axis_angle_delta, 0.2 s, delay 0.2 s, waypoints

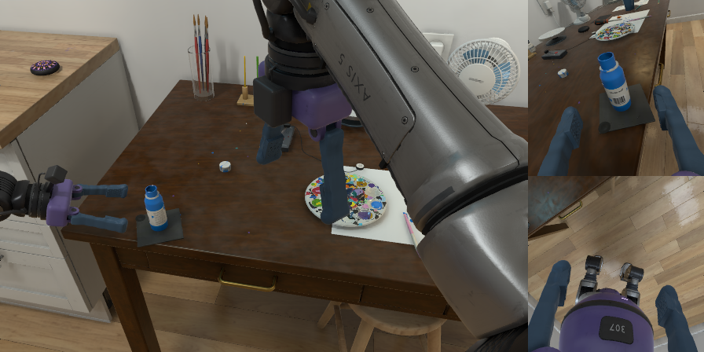R 438 77 342, 0 0 -100, 0 -100 0, 100. L 312 466 70, 88 -32 -34, -34 -94 0, 85. Camera 217 -199 628, 42 66 -62, 84 -55 -2

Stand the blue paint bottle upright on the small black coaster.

right position: 0.0 0.0 0.0
left position: -3.7 1.3 1.0; rotation: -0.67 -0.15 -0.73 0.2
